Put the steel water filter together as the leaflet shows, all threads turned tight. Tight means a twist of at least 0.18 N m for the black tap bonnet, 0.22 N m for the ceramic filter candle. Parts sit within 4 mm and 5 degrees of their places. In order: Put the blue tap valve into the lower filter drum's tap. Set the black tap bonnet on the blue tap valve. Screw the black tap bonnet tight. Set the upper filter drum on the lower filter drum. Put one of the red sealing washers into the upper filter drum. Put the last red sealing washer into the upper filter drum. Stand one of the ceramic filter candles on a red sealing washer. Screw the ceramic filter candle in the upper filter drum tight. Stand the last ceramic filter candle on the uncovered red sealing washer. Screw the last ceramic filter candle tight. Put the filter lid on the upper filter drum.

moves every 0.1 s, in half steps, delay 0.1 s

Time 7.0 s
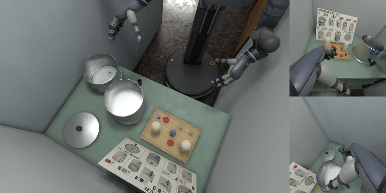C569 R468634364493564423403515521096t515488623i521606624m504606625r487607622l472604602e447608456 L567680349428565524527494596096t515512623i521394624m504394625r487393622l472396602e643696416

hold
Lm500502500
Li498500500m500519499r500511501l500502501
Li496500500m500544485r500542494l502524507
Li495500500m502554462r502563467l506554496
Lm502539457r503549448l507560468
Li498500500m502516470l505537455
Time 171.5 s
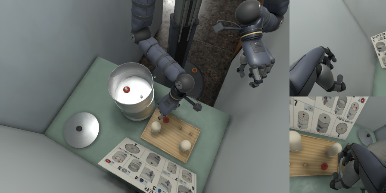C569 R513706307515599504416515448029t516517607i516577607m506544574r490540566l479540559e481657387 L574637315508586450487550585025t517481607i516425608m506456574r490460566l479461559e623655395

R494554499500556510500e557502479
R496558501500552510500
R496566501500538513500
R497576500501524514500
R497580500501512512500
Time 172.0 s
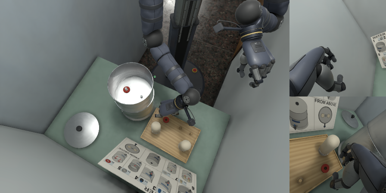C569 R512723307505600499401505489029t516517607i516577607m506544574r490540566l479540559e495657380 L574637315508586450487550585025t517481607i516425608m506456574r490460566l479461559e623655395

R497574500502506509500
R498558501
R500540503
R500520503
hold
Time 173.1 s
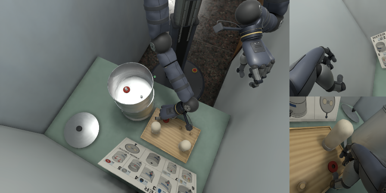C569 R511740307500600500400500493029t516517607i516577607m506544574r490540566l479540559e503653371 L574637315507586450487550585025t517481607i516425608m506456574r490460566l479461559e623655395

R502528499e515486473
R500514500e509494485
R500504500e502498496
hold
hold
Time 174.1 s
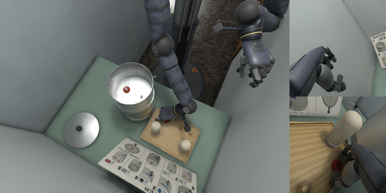C569 R511746307501600500400501494022t517521607i517573607m506544574r490540566l479540559e505651366 L574637315508586450487550585025t517481607i516425608m506456574r490460566l479461559e623654396

Rt500502500i500495500
Ri500495500
Rt500500499i500499499
Rt500502499i500498499m500500498r500500498l500500499
Rt500503499i500498499m500500497r500500497l500500497
Rt500504499i500496499m500500497r500500497
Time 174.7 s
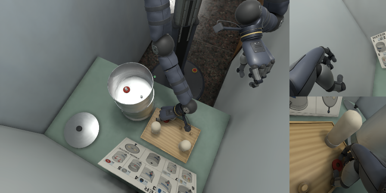C569 R511746307501600500400501494019t517522606i517569607m506544574r490540566l479540559e505651366 L574637315507586450487550585025t517481607i516425608m506456574r490460566l479461559e623654395

Rm501500497r500500497l501500498
Rm501500497r500500497l501501498
Rm500500497r500500497l500500498
Rm500500497r500500497l500500498
hold
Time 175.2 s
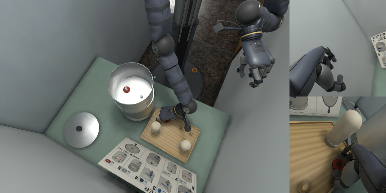C569 R511746307501600500400501494018t517523606i517569607m507544568r490540561l479540555e505651366 L574637315507586450487550585025t517481607i516425608m506456574r490460566l479461559e623654395

Rm500500497r500501498l500501498
hold
hold
R500498500m500501499r499501499
R500494500
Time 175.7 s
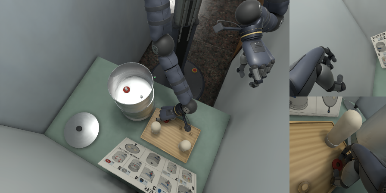C569 R511746307501600500400501494018t517523607i517569607m506544565r490541558l478541552e505651366 L574637315507586450487550585025t517481607i516425608m506456574r490460566l479461559e623654395

R500490500
R500484500
R500480500e482506506
R500476500e479506506
R499466498
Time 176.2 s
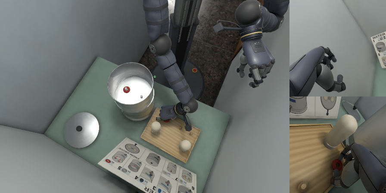C569 R511742307501600500400501494018t517524607i517569607m506545564r490541557l478541552e503652368 L574637315507586450487550585025t517481607i516425608m506456574r490460566l479461559e623654395

R500452500498500501500
R504426502494502502500
R511404504487502503500
R518390507478492502500
R525386509470480500500e448512548
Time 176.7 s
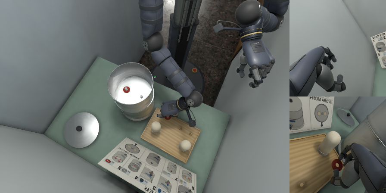C569 R513723307500600493400499494018t517524607i517569607m506545564r490541557l478541552e495655375 L574637315507586450487550585025t517481607i516425608m506456574r490460566l479461559e623654395

R529388511466470498500e439508542
R528394514468462494500e434502539
R525398516474454492500e428494531
R521400517480450490500e422488523
R507400519490448490500e416480512
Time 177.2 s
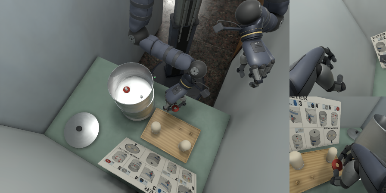C569 R520694310511594468408498462018t517524607i517569607m506545564r490541557l478541552e478656386 L574637315507586450487550585025t517481607i516425608m506456574r490460566l479461559e623654395

R493404520499446493500e410470501
R473412521509448495500e404458493
R456422521516450501500e402448487
R442434522520450507500e402438485
R433442521524454512500e405430482
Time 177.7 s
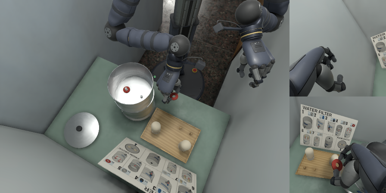C569 R514670317527595484436505424018t517524607i517569607m506545564r490541557l478541552e454647385 L574637315507586450487550585025t517481607i516425608m506456574r490460566l479461559e623654395

R420448524526466518500e417426484
R408452525526478523500e426424489
R403460525523486523500
R402472523519492518500
R417494521511496511500
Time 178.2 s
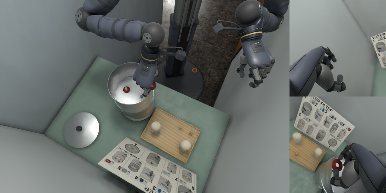C569 R490658324511599510454514412018t517524607i517569607m506545564r490541557l478541552e432627383 L574637315507586450487550585025t517481607i516425608m506456574r490460566l479461559e623654395

R438514515505498506500
R468526507
R491530502
R502520499500500500500
hold
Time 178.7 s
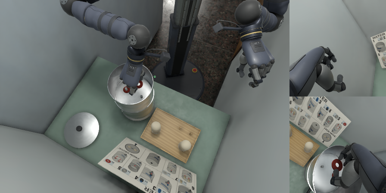C569 R479662326507599514455516412018t517524607i517569607m506545564r490541557l478541552e422615390 L574637315508586450487550585025t517481607i516425608m506456574r490460566l479461559e623654396

hold
hold
hold
hold
hold
hold
